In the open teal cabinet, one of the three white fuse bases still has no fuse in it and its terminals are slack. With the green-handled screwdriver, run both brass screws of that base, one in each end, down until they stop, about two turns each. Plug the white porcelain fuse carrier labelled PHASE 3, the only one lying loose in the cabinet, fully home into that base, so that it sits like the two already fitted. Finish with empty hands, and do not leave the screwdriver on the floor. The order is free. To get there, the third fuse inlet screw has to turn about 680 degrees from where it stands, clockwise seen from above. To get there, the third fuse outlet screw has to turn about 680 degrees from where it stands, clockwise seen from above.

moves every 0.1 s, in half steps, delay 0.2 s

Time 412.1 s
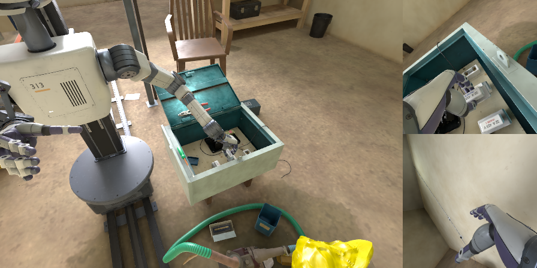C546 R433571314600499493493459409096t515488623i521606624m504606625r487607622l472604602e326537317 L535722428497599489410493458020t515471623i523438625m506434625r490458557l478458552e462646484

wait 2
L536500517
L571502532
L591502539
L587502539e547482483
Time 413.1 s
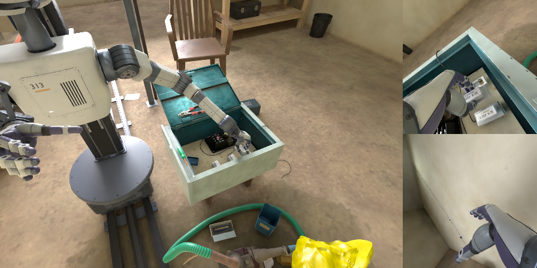C546 R433571314600499493493459409096t515488623i521606624m504606625r487607622l472604602e326537317 L558723438497599489410493458020t515471623i523438625m506434625r490458557l478458552e475641478

L538532517
L518540507
L504530502t502488497i499504499m500511495r499499499l500500499
hold
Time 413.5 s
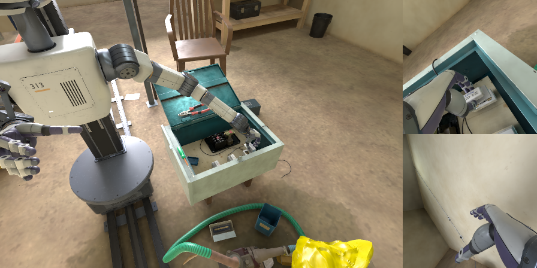C546 R433571314600499493493459409096t515488623i521606624m504606625r487607622l472604602e326537317 L569728443497599489410493458020t515471623i523438625m506434625r490458557l478458552e480643471

L500502500
Lt501486496i499508498m499506499
hold
hold
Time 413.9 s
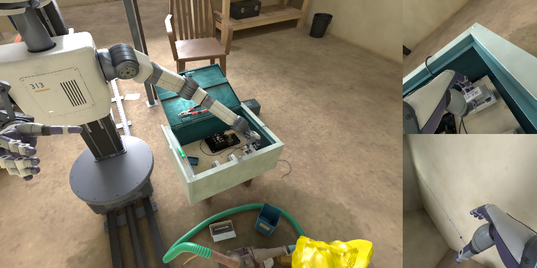C546 R433571314600499493493459409096t515488623i521606624m504606625r487607622l472604602e326537317 L569731443497599489410493458017t516470624i523437625m507438623r490457556l478458551e480644469

L494508498506500492500
L490518496512500486500
L492524494510500488500
L500522496
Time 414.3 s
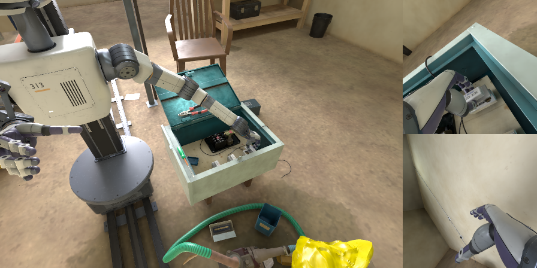C546 R433571314600499493493459409096t515488623i521606624m504606625r487607622l472604602e326537317 L569732443499600491410495458017t515470624i523438625m506438625r489457556l478458551e480645469

L500520500
L500516500
L500514500
L500512500
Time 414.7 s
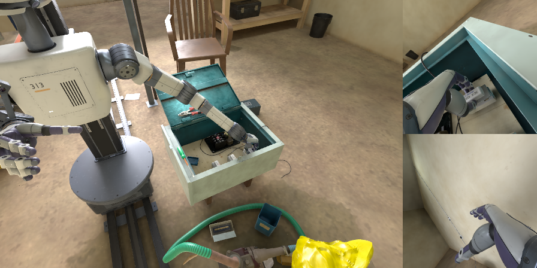C546 R433571314600499493493459409096t515488623i521606624m504606625r487607622l472604602e326537317 L568737443504600495409502458017t515470624i523438625m506438625r489457556l478458551e478649465

L500508500
L498506502
Lm500507497
hold
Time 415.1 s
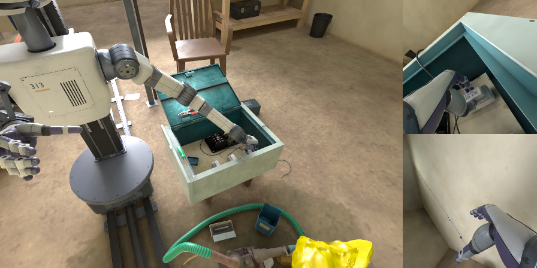C546 R433571314600499493493459409096t515488623i521606624m504606625r487607622l472604602e326537317 L568739443504600495409502458017t515470624i523438625m506438625r489457556l478458551e478649464

hold
L500506500
L500512500
L500516500
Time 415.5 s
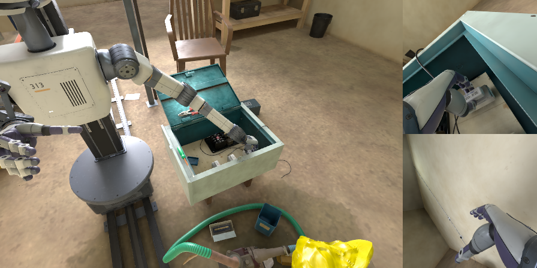C546 R432571314600499493493459409096t515488623i521606624m504606625r487607622l472604602e326537317 L568740443505600495410502458017t515470624i523438625m506438624r489457556l478458551e478650464

L500520500
L498526500
L498528500
hold
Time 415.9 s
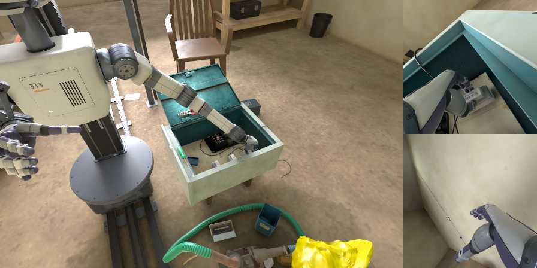C546 R432571314600498493493459409096t515488623i521606624m504606625r487607622l472604602e326537317 L568740443505600495410502457017t514471623i523439625m506439624r489457556l478458551e478650462

hold
hold
L496516502
L496506502
L498500500
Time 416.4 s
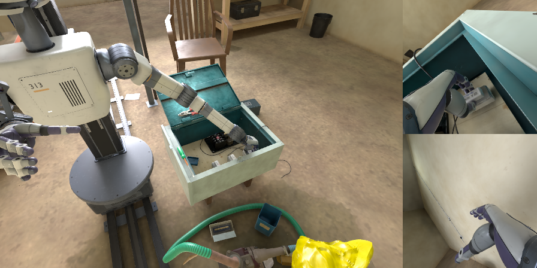C546 R432571314600498493493459409096t515488623i521606624m504606625r487607622l472604602e326537317 L568740443504600495409502458017t513471623i523439625m506439624r489457556l478458551e478650462

L498496500
L498494500
hold
hold
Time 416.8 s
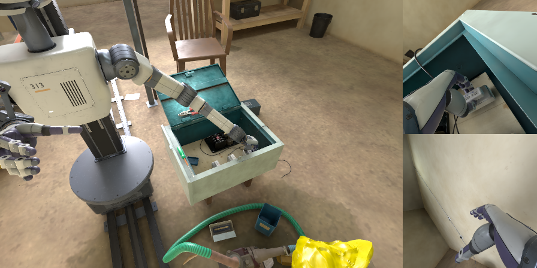C546 R433571314600499493493459409096t515488623i521606624m504606625r487607622l472604602e326537317 L568740443504600495409502458017t514470623i523438625m506438625r489457556l478458551e478650464

hold
L500498500
L500502500t501490498i499507498m500506498
Lt500496499i500502499m500502499
Lt500501500i500499500m500499500
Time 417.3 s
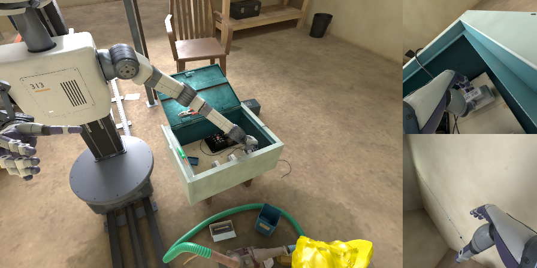C546 R433571314600499493493459409096t515488623i521606624m504606625r487607622l472604602e326537317 L568740443504600495409502458017t514470623i523438625m506438625r489457556l478458551e478650464

Lt500503500i500496500m500496500
R500500500 Lt500505500i500495500m500495500
Lt500513500i500486500m500486500r500502504l501501504
Lt501510500i500489500m500486500r500501504l500501503
Lm500491500r500502507l501502506
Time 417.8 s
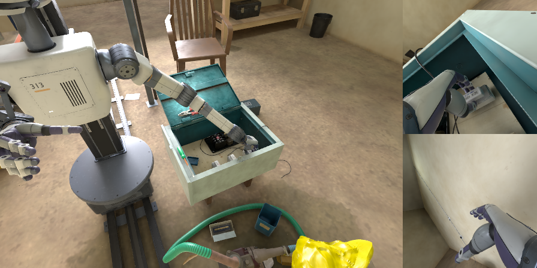C546 R433571314600499493493459409096t515488623i521606624m504606625r487607622l472604602e326537317 L568740443504600495409502458026t514474624i523433625m506433625r489457556l478459551e478650463

Lm500498500l500501503
Lr500500504
L502496500t500500501m500501501r500500502l500500502
L500472500r500500502e505484522
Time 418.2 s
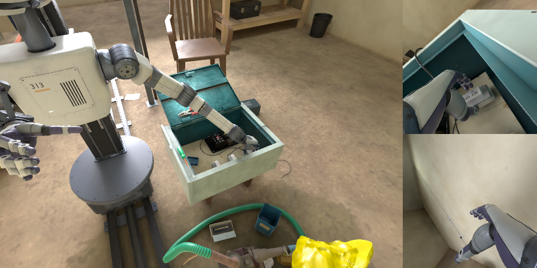C546 R433571314600499493493459409096t515488623i521606624m504606625r487607622l472604602e326537317 L568740443504600495409502458045t515483624i523423625m506422625r490460563l478461556e478650463

L500446500m500501500e505472542
L496430500r500500502l501500501
L492426498l501500501
L484418498l501500501
